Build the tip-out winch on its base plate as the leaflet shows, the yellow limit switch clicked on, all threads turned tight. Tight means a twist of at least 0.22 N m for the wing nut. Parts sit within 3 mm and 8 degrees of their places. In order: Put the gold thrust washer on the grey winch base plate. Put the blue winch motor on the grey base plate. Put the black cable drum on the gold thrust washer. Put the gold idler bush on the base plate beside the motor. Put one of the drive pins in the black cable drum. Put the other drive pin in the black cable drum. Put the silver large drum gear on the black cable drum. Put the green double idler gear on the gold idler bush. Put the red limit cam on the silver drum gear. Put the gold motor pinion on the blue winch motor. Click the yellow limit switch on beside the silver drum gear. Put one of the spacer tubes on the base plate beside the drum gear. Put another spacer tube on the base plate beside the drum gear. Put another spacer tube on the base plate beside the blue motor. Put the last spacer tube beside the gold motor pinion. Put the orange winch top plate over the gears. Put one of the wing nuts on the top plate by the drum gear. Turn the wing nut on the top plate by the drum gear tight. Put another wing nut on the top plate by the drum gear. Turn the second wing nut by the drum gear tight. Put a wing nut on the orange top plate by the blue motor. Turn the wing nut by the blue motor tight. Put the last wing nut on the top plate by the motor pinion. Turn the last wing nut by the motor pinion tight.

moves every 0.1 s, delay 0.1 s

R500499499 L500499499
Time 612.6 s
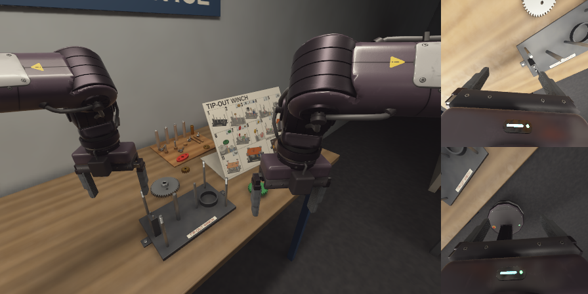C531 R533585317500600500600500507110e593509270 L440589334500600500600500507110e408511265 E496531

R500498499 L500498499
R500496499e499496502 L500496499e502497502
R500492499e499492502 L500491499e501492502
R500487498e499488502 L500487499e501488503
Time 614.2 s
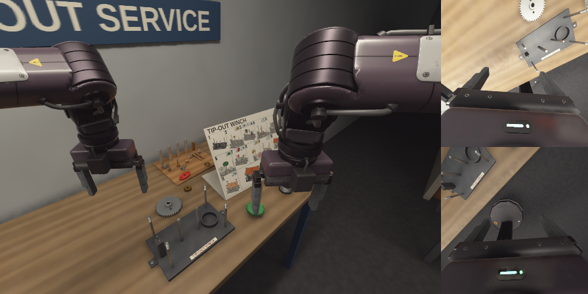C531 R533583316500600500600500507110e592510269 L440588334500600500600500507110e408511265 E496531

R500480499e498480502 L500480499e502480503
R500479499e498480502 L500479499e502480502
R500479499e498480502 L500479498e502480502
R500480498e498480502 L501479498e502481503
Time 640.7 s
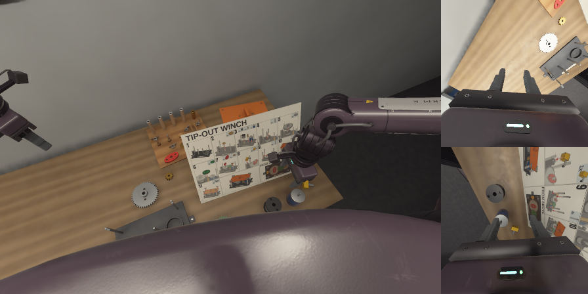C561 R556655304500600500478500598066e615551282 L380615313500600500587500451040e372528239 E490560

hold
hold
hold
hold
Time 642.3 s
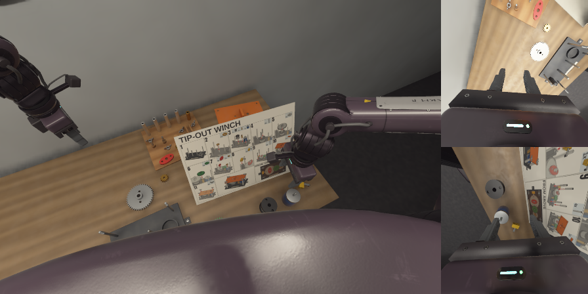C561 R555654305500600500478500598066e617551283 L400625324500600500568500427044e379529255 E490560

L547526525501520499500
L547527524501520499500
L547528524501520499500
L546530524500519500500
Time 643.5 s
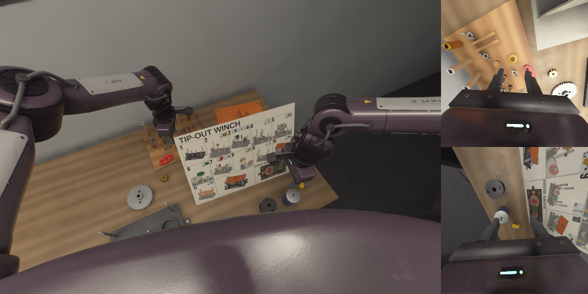C561 R555654304500600500478500598066e617551282 L453671353500600499497499400045e425558295 E490560

L499519499501501500500
L498510499
L498505499
hold
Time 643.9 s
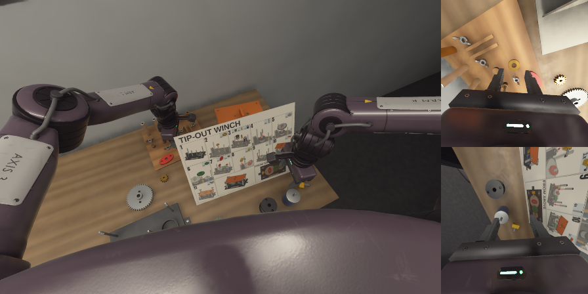C561 R555654304500600500478500598066e617551282 L454679354500600500495500400045e430567295 E490560

L499500498
hold
L499499498
hold
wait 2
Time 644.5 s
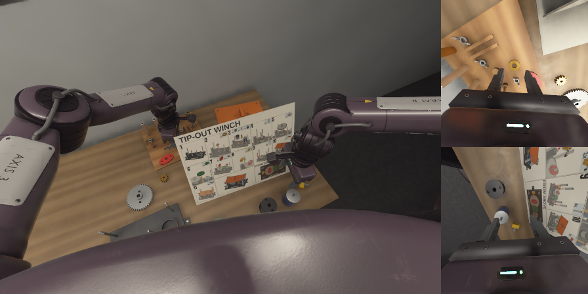C561 R555654304500600500478500598066e617551282 L454679353500600500496500400045e431567295 E490560

L499499498
L498499498
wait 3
L500512498500502500500
L500524499500505500500e522527496
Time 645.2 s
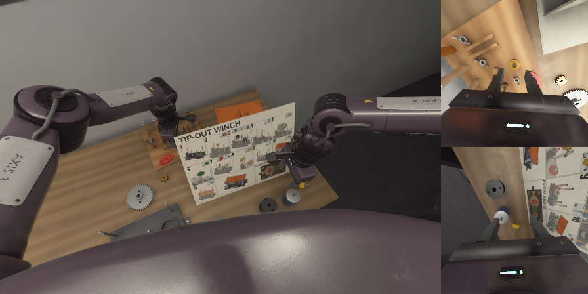C561 R555654304500600500478500598066e617551282 L454679353500600500495500400045e430567295 E490560

L499526498e524530494
L498520498e523523494
L499511498e516513496
hold
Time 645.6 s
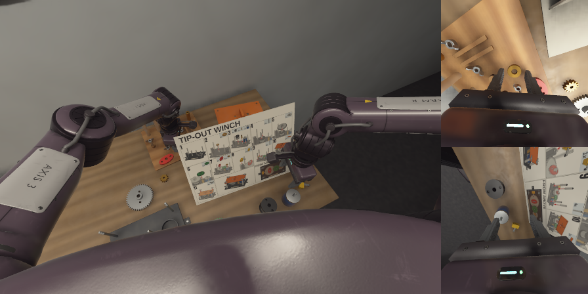C561 R555654304500600500478500598066e617551282 L453690354500600500491500400045e438577292 E490560

hold
L499498497500501500460
L499499497500501500460
L499499498500500500460
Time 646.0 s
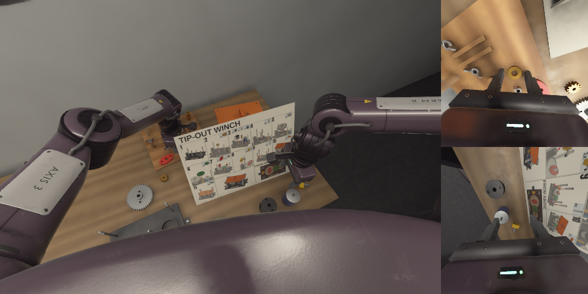C561 R555654304500600500478500598066e617551282 L454691354500600500491500400045e439578292 E490560

hold
L499498497500500500460
hold
hold
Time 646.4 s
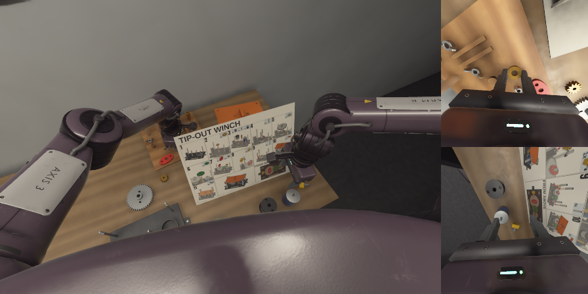C561 R555654304500600500478500598066e617551282 L454691354500600500490500400029e440578292 E490560

hold
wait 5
L500498496
hold
hold
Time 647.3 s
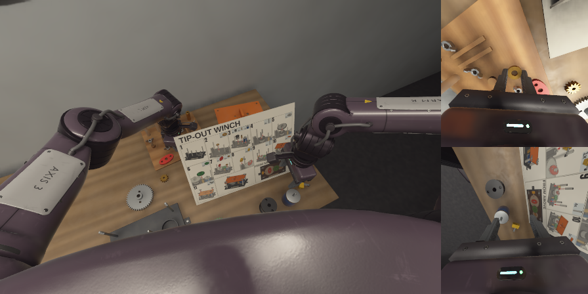C561 R555654304500600500478500598066e617551282 L454691354500600500490500400029e439578292 E490560

hold
L498486497
L497473494
L490465484e456475500
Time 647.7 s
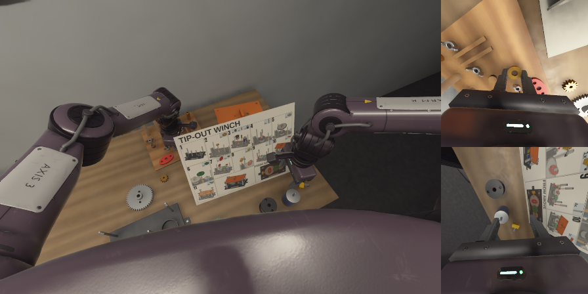C561 R555654304500600500478500598066e617551282 L453687353500600500490500400029e437576293 E490560

L485462473e444479491
L480462464e442480484
L478467455
L477473448
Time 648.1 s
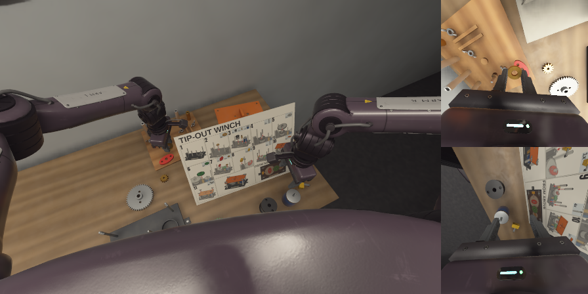C561 R555654304500600500478500598066e617551282 L447671341500600501490501400029e413565289 E490560

L477478443
L479482441
L480485439e463488464
L482487438
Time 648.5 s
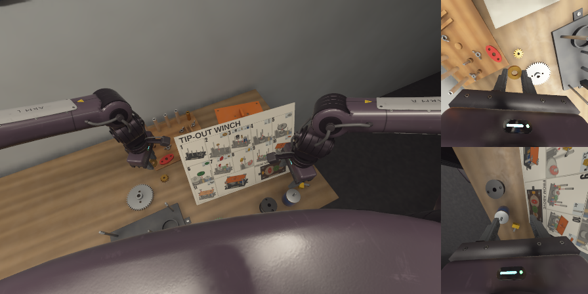C561 R555654304500600500478500598066e617551282 L438662317500600501490501400029e391558275 E490560

L485489437
L488491436
L490492436
L493495436e483499456
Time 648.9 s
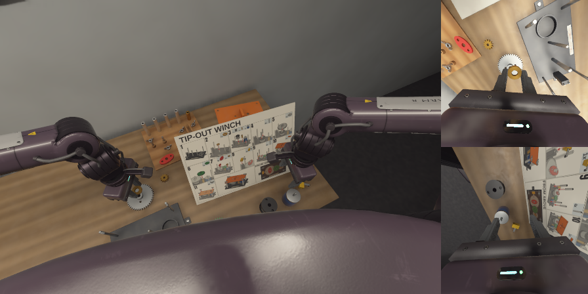C561 R555654305500600500478500598066e618551283 L431657290500600500490501400029e377555257 E490560

L496497436e486499455
L499500441e489501457
L500504449
L501508464
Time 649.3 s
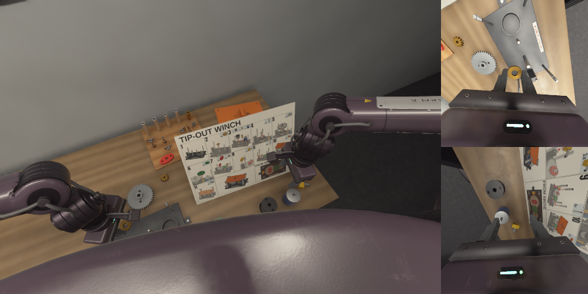C561 R555654305500600500478500598066e617551283 L430656264500600500490500400029e370555236 E490560

L501512481
L501511492
L500507498
L500503499
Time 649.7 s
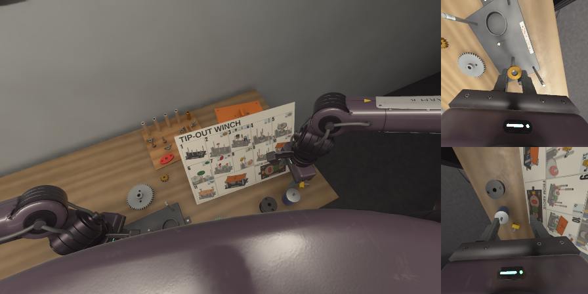C561 R555654305500600500478500598066e617551283 L430661257500600500490500400029e369556230 E490560

hold
hold
L500500499
hold
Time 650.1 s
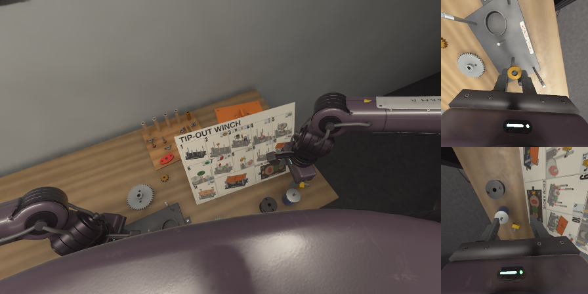C561 R555654305500600500478500598066e617551283 L430661257500600500490500400029e369557229 E490560

hold
hold
hold
hold
L501500500
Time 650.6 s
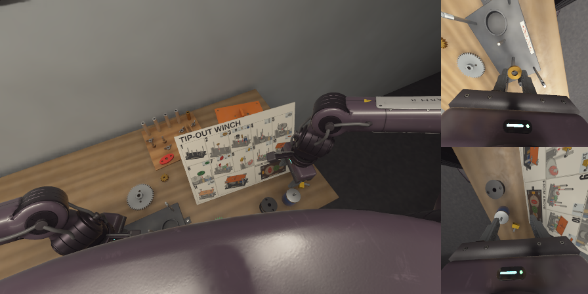C561 R555654305500600500478500598066e617551283 L430661257500600500490500400029e369557230 E490560

hold
hold
hold
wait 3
L500501500
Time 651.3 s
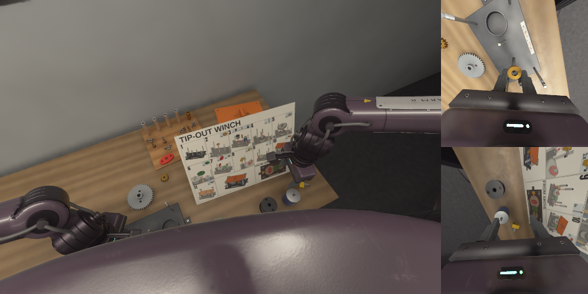C561 R555654305500600500478500598066e617551283 L430662257500600500490500400029e369557230 E490560

L500503500
L500505500501500500500
L499505500
L499505499
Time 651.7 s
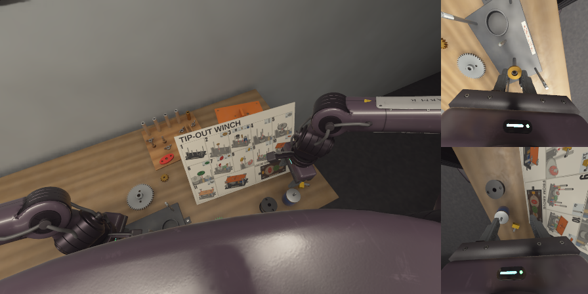C561 R555654305500600500478500598066e617551283 L430663258500600500490500400029e369557231 E490560

L500505499
L501505499
L501504499
hold
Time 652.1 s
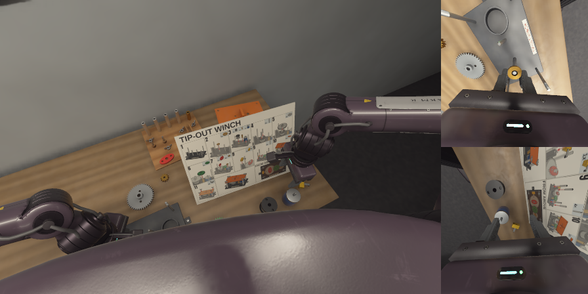C561 R555654305500600500478500598066e618551283 L430665258500600501490501400029e370558232 E490560

hold
hold
L502512499
L502526499e503513510
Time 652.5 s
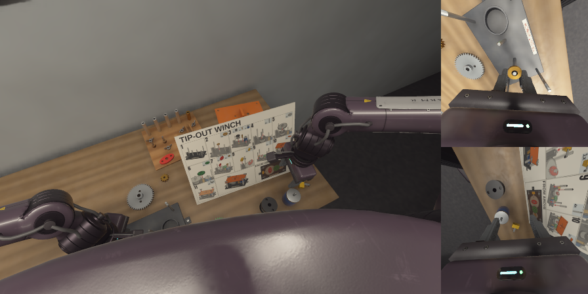C561 R555654305500600500478500598066e618551283 L430667258500600501490501400029e370558232 E490560

L502533499e505519510
L502534499
L502529499
L502521499500500500510
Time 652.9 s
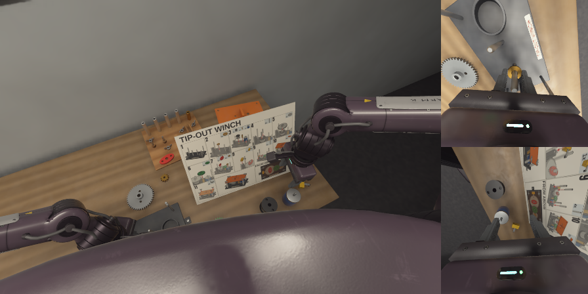C561 R555654305500600500478500598066e618551283 L430681258500600500490500400029e371565236 E490560

L502511499
hold
hold
hold
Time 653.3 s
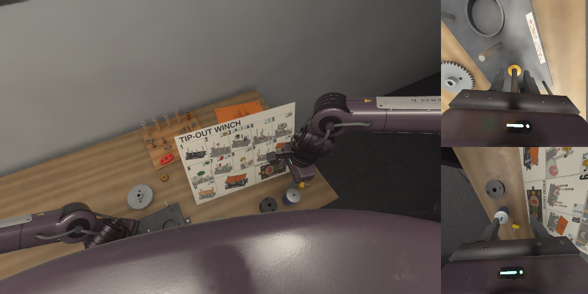C561 R555654305500600500478500598066e617551283 L430685258500600500490500400039e372568239 E490560

hold
hold
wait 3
R509501491 L500486500
R517503483 L499471500
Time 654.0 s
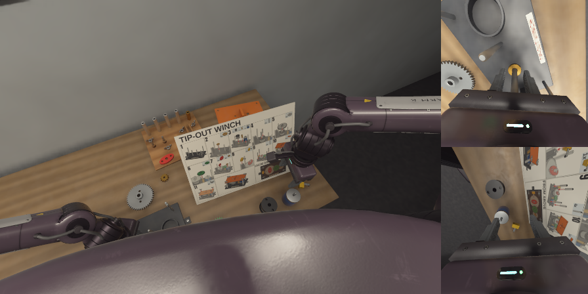C561 R555654305500600500478500598066e617551283 L430685258500600500490500400039e372568239 E490560

R523505477 L496456499
R525508476 L492445500
R518510483 L481443504
R509510492 L469450508
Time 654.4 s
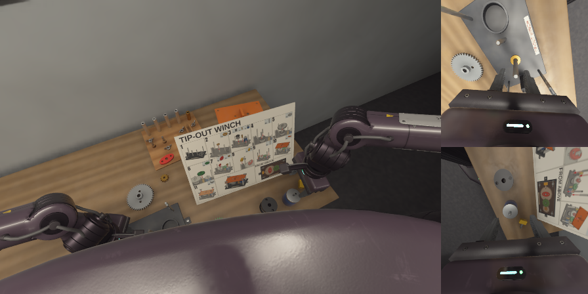C561 R563656298500600500478500598066e624553269 L428670258500600500490500400039e369559228 E490560

R503507497500500499500 L455468512
R500504500 L444487516
R498502501 L441506517
R499501499 L444519515500500500500
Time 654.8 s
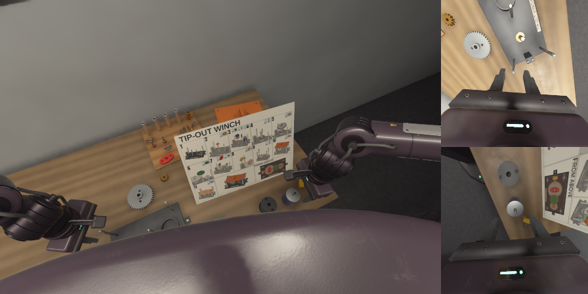C560 R567660295501600500478500598066e625553269 L410652264500600500490500400039e369552210 E490560

L454526512
L466528508
L480524504
L493517501
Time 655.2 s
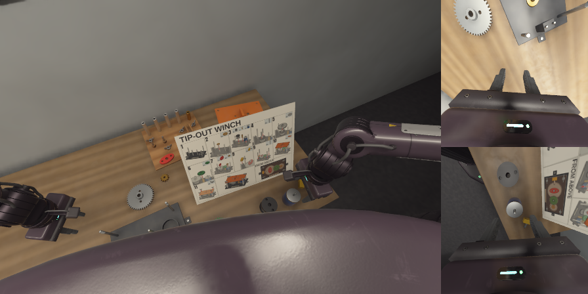C561 R567660295501600500478500598066e625554269 L389663270501600500490500400039e370552211 E490560

L499509500
hold
hold
L501499499
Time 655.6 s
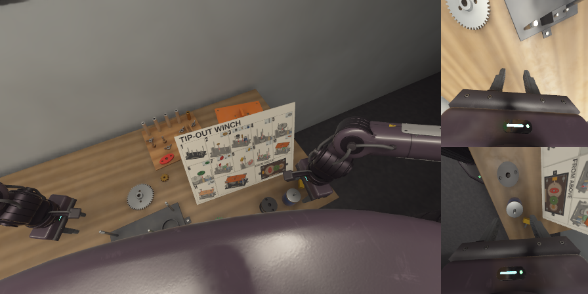C561 R567660295501600500478500598066e625553268 L387668271500600500490500400039e369553214 E490560

hold
hold
R500500500
R499500500 L502499499
hold
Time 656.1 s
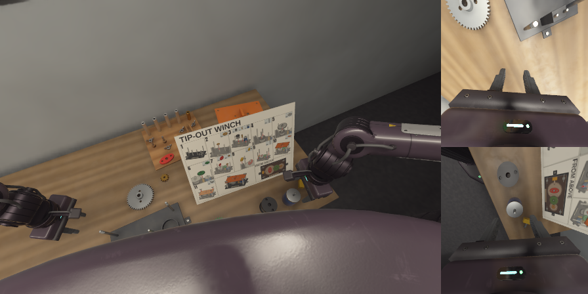C561 R567660295501600500478500598066e625554269 L387668271500600500490500400039e369553214 E490560

hold
hold
R501510499
R502520499e497508506
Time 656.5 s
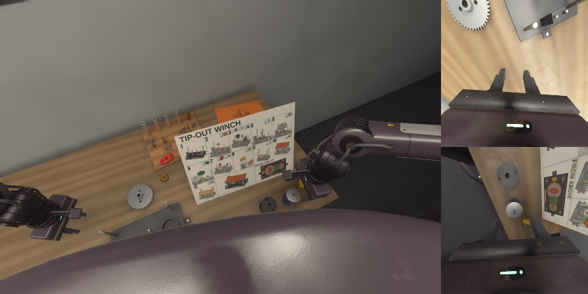C561 R566661295501600500478500598066e625554269 L388668271500600500490500400039e369553214 E490560

R501527499500500501500
R501531499
R501531500
R501529499
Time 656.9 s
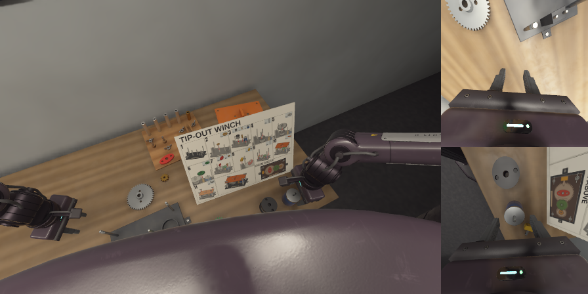C561 R567674295500600500478500598066e623558273 L388668271500600500490500400039e369553214 E490560

R501522499
R501515499e497508504
R501508499e499507500
hold
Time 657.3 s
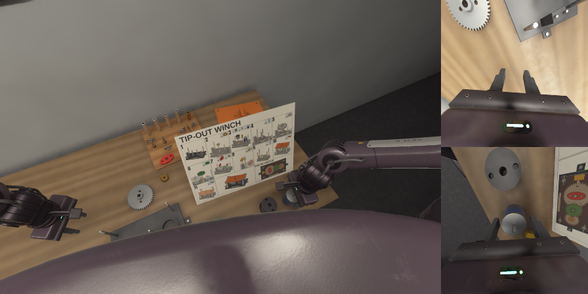C561 R567683295500600500478500598066e620562277 L388668271500600500490500400039e369553214 E490560

R500499500
R500499500501500500460 L500499500
R500499500501500500460
R501499499500500500460
